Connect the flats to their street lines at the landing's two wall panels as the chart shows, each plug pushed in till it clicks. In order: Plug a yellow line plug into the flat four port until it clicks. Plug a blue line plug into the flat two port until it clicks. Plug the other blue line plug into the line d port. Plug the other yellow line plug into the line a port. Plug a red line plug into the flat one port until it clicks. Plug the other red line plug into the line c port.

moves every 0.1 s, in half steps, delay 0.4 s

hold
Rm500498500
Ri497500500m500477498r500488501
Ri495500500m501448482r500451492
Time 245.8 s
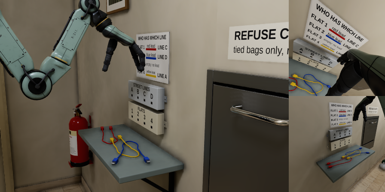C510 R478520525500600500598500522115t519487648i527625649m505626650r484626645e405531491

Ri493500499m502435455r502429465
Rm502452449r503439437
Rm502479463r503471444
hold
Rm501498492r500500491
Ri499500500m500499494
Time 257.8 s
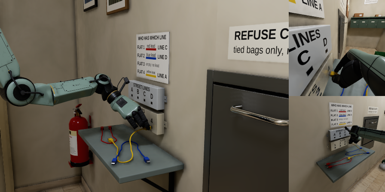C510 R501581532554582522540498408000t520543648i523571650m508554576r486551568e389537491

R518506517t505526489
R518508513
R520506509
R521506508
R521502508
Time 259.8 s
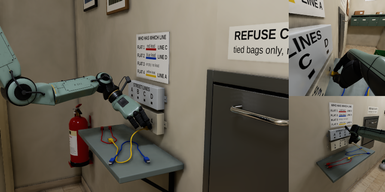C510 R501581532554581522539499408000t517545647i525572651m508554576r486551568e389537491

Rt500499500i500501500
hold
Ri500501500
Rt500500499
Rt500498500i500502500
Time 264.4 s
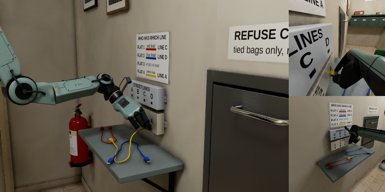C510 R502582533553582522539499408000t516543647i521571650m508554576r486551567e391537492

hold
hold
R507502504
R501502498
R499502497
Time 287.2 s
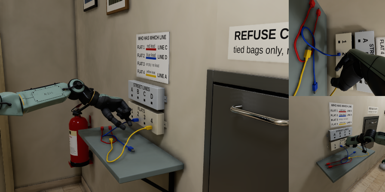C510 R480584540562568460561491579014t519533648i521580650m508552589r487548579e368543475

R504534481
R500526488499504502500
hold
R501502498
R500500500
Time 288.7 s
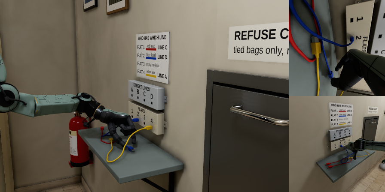C510 R483600530544566439585490551014t519533648i521580650m508552589r487548579e377541485

hold
Rt501500501
Rt501501501i499497500
Rt501504500i500494500
Rt501506500i500494500
Rt501507500i501493500
Ri501494500
Rt501505500i501494500
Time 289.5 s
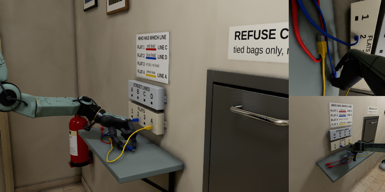C510 R483602530543567439586491551013t518533649i520579650m508552589r487548579e378541485

Rt501502499i500497499
Rt502510497i502490497m500500499r500500499
Rt502517494i502484493m501500496r500500496
Rt502512497i502490497
Rm500500496r500500496
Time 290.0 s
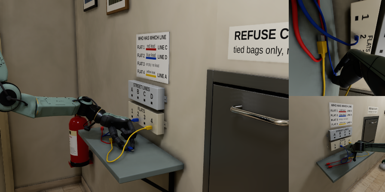C510 R483602530543567439586491551003t519539649i521571651m507552589r487548579e378541485

Rm500500496r500500497
Rm500500496r500500497
Rt502510497i501489496m500500496r500501497
Rm500500496r500501497
R500498500
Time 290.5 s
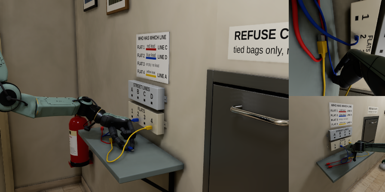C510 R483602530543567439586491551002t519541649i522571650m508552585r487548575e377541485

R497482501m500500497r500501497
R496466502500496500500
R491454507502480501500m500501497r500501498
R488448509502464501500
R488452509500456500500t502512497r500502499
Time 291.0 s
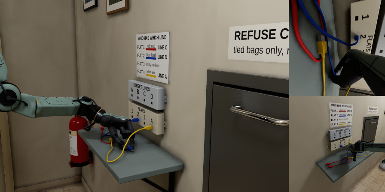C510 R483602530543567439586491551002t519540649i521570650m508553579r487549571e377541485

R491462507500452500500t502515495i502486495
R495470504501456498500t502518494i503483494
R499476502501464498500t502520493i503481493
R500478500500468500500t503521493i504479492
R501480498502470501500t503522492i504478491
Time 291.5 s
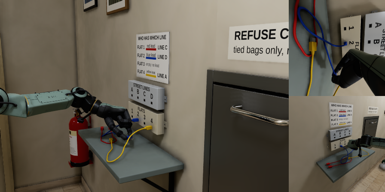C510 R481589533558567454568491573002t519540649i521570650m508554576r487551568e367543473

R502478497502470501500
R503478495500472500500
R503480495500472500500
R505480496499472502500
R508476495499470502500
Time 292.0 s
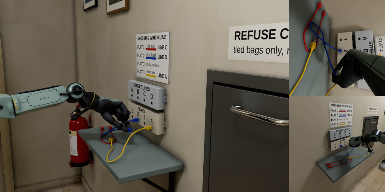C510 R481583534570568477540490591001t519541648i522570650m508554576r487552568e361544468

R509474493500470500500
R511470490502468501500
R515462486501460503500
R521452484499454502500
R529448482499452502500
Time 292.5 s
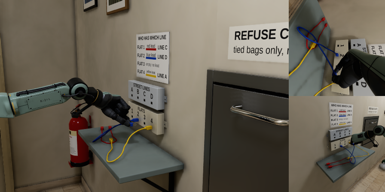C510 R482576534574568497513491599001t519541648i522570650m508554576r487552568e362544469

R534446481499454502500
R541446482499462502500
R541456489498472503500
R534472497498486503500
R526486504t503518494i503481493m500501500
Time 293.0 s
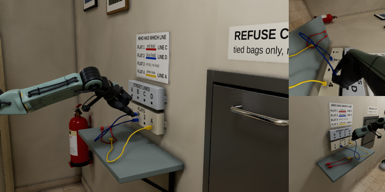C510 R487563531569567526473490596001t519541648i522570650m508554576r487552568e380542471

R513494505t503516495i502483494
Rt502509498i501490497m500501499r500500499
hold
hold
Rm500500501
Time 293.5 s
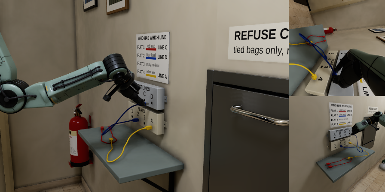C510 R496555530563568537457491590002t519541648i522570650m508554576r487552568e395538472

hold
hold
hold
R507502504499498502500
R514502508498496503500
R515502506
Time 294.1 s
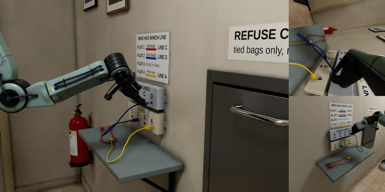C510 R496555530563568537457491590003t519540649i521570650m508555576r487552567e395538472

R511502504
R505498503
R503494502
R503500502
R503506502
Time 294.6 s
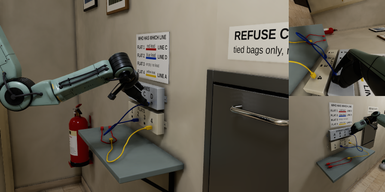C510 R499556531561570538456491589003t519540649i521570650m508555576r487552567e399537473

R502506504492500498500t501512496i502489496r500500501
R504500505489500496500t501514495i502486495
R506498501505500503500t501516495i503484495
R506500497520500509500t501518494i503482494
R505502499511500504500t501520493i504480492
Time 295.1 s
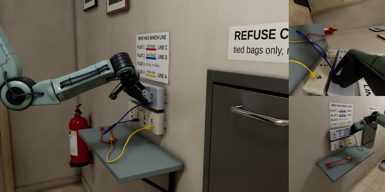C510 R499556532562570536456493589003t520541649i521570650m508555576r487552567e399537474

R505502503495500497500t501522492i503477491
R504500505491500495500
Ri504478491
hold
R504502500
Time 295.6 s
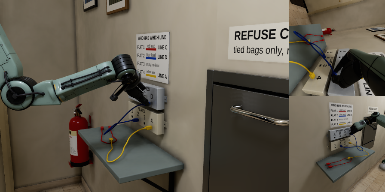C510 R500555532560570539456489589002t519541648i522570650m508555576r487552568e400536473

hold
hold
R503502506487500495500
R503502506480500491500
R504502505497500498500
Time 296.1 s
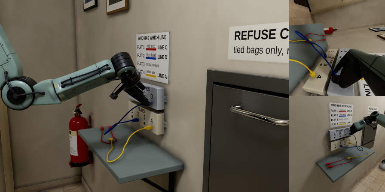C510 R500555532561570538456491589002t520541648i523570650m508555576r487552568e400536473

R507502500516500509500
R509502496527500514500
R510504499525500512500
R505502503503500502500
R503500506484500491500
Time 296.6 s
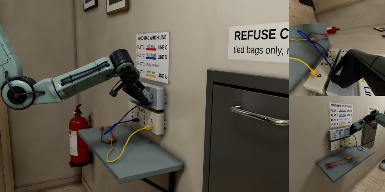C510 R500555532561570536456493589002t520541648i523569650m508555576r487552568e400536474

R503502506486500492500
R504502505
hold
hold
R504502505493500496500t503526490i503475489
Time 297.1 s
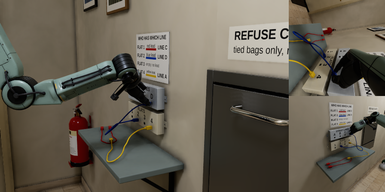C510 R501555532561570538456490589002t520541648i523569650m508555576r487552568e400536473

R503500506491500495500t503529489i503473488
R509500505502500501500i504472488
R514502504510500506500
R518502506
R520502509498500499500
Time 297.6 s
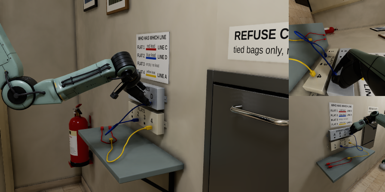C510 R500555532562570535456494590002t520541648i522569650m508555576r487552568e400536474

R522504510
R521506508
R518508506
R517510507
R516510512
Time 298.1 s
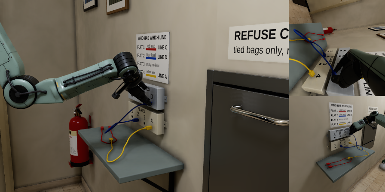C510 R502555533560570537456490589002t521541648i523569650m508555576r487552568e403535474

R517508515
R515504514
R516502512
R518502508
R519502507
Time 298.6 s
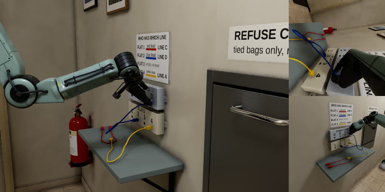C510 R502555533560570537456490589002t521541648i523569650m508555576r487552568e403535474

R518504508
R518506508
R517508510
hold
hold
R509506505
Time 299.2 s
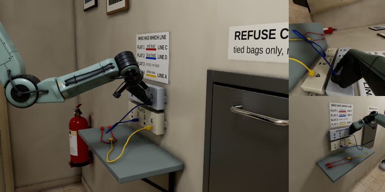C510 R502555533560571537456490589002t521541648i524569650m508555576r487552568e403535474

R499504502
R497504501
R494504499
hold
hold
hold
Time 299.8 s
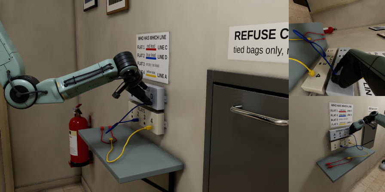C510 R502555533561570537456491589002t520541648i523569650m508555576r487552568e402536474

Rt503521493i502479492
R497500501t501506498i501494498
Rt500499500i501500500
R500500500i501501500
Ri500501500
Rt501500500i500501500
Rt501497500i500503500
Rt501493499i499508499m500499504r500498504
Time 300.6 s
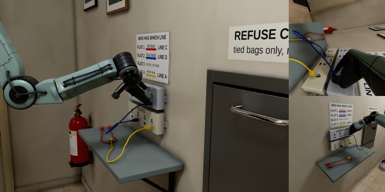C510 R502555533561570537456490589005t519539649i523571651m508555576r487552568e401536474

Rt501493500i498508500m500499507r500497507
Rt500496500i498505500m500500507r500497508
R498498499t500501500i499500500m500500507r500499507
R486486496t500502500i499499500r500500505
R470476496r500500503
R448472506497508505500m500500502r500500502
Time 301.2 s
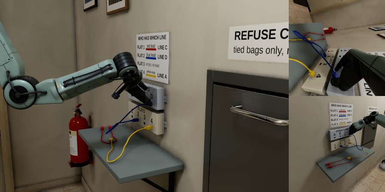C510 R502555533561570537456491589016t520532648i521580650m508554582r487549574e401536474

R430474521492520514500m500500502
R434482529491532523500
R449494531490540529500m499499502
R461502530491544534500
R467506529495546536500
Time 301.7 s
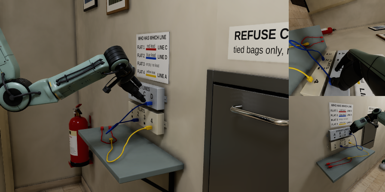C510 R491550534560574531463491593013t520534648i520579650m508553587r487549579e393539474

R470508527499546537500m500500501
R473510526502546536500
R473514526505546535500
R476516525507546535500
R477520524512546535500
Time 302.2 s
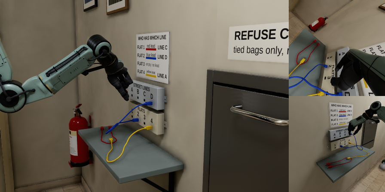C510 R478551541539592504508493599013t520534648i520579650m508552589r487549580e388540479

R477522524515546534500
R477524524517546531500
R478528522520546528500
R478532522523546528500
R478536522525546524500
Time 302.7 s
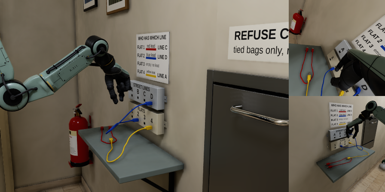C510 R470556548506600502553495585013t520534648i520579650m508553590r487549580e387540482

R475540522527544521500
R474544524528544519500
R474552524529544517500
R471560525531544514500
R473572526530540508500
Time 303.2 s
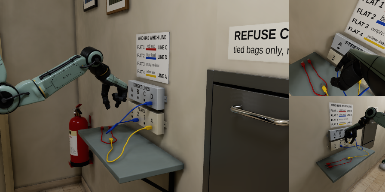C510 R463565555487596526585497553013t520534648i520579650m508553590r487549580e378542478

R474584524525532505500
R481588517515518502500
R491584507506508501500
R503570495
R510554487
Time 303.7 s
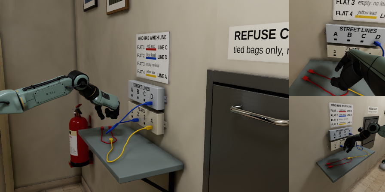C510 R456583564491583555599500517013t520534648i520579650m508553590r487549580e364544470

R509536484
R508522486
R504510493
hold
hold
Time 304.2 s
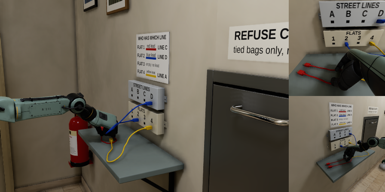C510 R456601562492581557599500514013t520534648i520579650m508553590r487549580e364544470

R509500493
R517500487
R518500481
R515500474
R511500469
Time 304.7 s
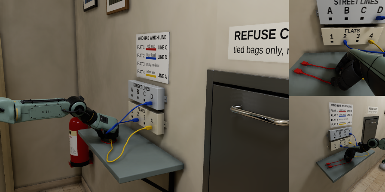C510 R458602561492582557599500514013t520534648i520579650m508553590r487549580e364544470

R508500470
R505500475
R504500481
R503500490
hold
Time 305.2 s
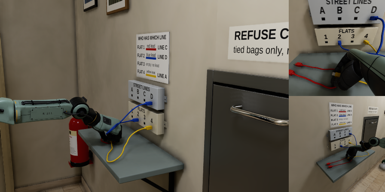C510 R461602554492582557599500514013t520534648i520579650m508553590r487549580e364544469

hold
hold
R499500497500506500500
R500500493500512500500i500499499
R499500495500510500500
hold
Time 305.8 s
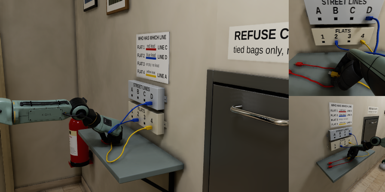C510 R462602551492582557599500514013t520534648i520579650m508553590r487549580e363544469

Ri500501500
hold
Rt500501500
Rt500504500i500498501
hold
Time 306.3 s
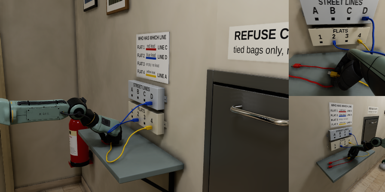C510 R462602551496582558600500507012t520534648i521578649m508553590r487549580e362544468

Rt500504500i500497500
Rt499504500i500494500
Ri500494500
Rt499504500
Rt500499500
Rt501509498i502490497m500500498r500500499
Rt501518494i503481493m500499496r500500496
